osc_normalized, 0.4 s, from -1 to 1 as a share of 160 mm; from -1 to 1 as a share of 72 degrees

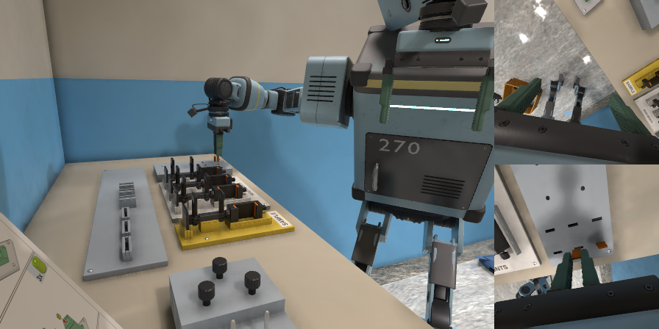R 119 -598 60, 0 0 -100, -63 -77 0, 15. L 432 -4 250, 0 0 -100, 0 -100 0, 110. Base. Camera 969 -13 300, -84 -47 -27, -49 87 2

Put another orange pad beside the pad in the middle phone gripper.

[0.415, 0.232, 0.180, 0.000, 0.000, 0.000, 1.00, 0.000, 0.000, 0.000, 0.000, 0.000, 0.000, -1.00, 0.000, 0.000, 0.000]
